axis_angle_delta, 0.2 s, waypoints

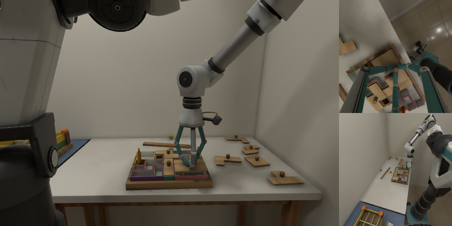R 136 -419 71, 0 0 -100, -23 97 0, 8, tips 0 -10 198, 11 6 199, -8 5 199. Base. Camera -336 -196 382, 93 -29 -24, -30 -95 -1

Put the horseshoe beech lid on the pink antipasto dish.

position: 0.1 0.1 -0.6; rotation: 0.70 0.16 -0.69 0.5; gripper: 0.5; thumb: 0.1 1.4 -0.6; index: -2.0 -1.3 -1.0; middle: 1.9 -0.9 -0.8
base: 0.0 0.0 0.0
